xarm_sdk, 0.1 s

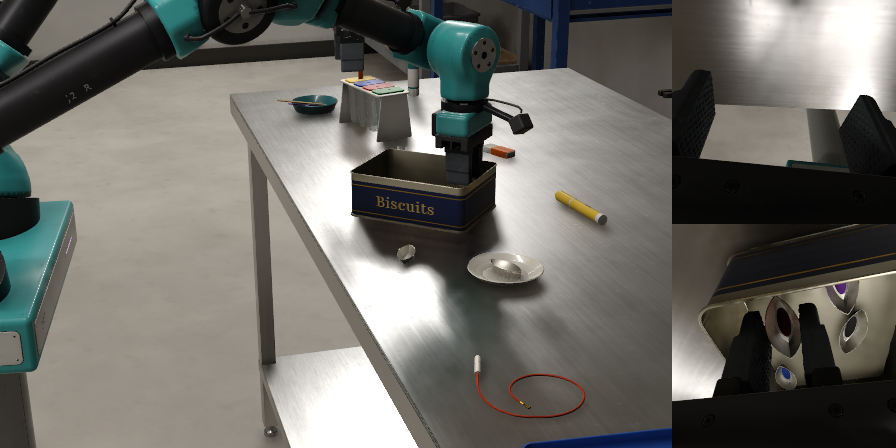R 775 10 58, 1 0 -100, -59 -81 0, 24. L 638 343 172, 0 0 -100, 0 -100 0, 94. Camera 425 -1591 589, 9 93 -35, 99 -10 -2
right.set_servo_cartesian([774.5, 10.3, 58.0, -179.8, -0.4, -36.3])
right.set_gripper_position(218)
left.set_servo_cartesian([638.0, 342.8, 171.8, 179.9, 0.0, -0.1])
left.set_gripper_position(850)

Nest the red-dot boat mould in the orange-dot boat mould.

right.set_servo_cartesian([777.8, -9.5, 96.1, -179.8, -0.4, -39.1])
right.set_gripper_position(183)
left.set_servo_cartesian([638.1, 342.9, 171.8, 179.9, 0.0, -0.1])
